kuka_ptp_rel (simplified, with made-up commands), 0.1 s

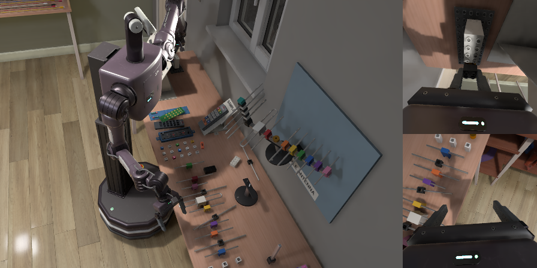R joints -7 -5 36 120 -41 -80 29, 436 -399 109, 45 -19 -88, -39 -92 0, 110. L joints 25 118 -116 81 -15 12 -154, -109 775 123, -30 31 -90, -72 -69 0, 30. Torso joints 747. Base. Camera 706 -1079 1448, -19 66 -73, 93 37 9

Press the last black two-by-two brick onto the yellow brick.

L: PTP_REL {A1 0.16, A2 -0.67, A3 -0.27, A4 -0.23, A5 0.15, A6 -0.33, A7 0.35}
L: GRIP(20.3)
